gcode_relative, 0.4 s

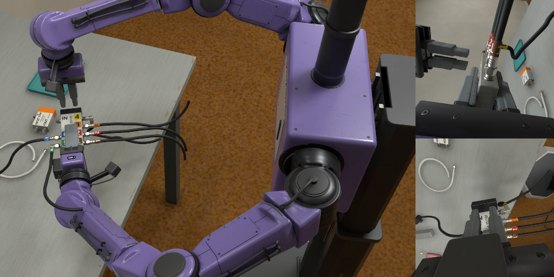R 622 -28 1067, 0 0 -100, -95 -30 0, 17. L 603 36 1019, 31 -95 0, 0 0 -100, 24. Camera 231 833 2049, 4 -63 -78, -99 -11 4

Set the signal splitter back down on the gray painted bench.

T2 G91 G1 X0.0 Y0.0 Z0.0 A0.0 B0.0 C0.0 S0.4
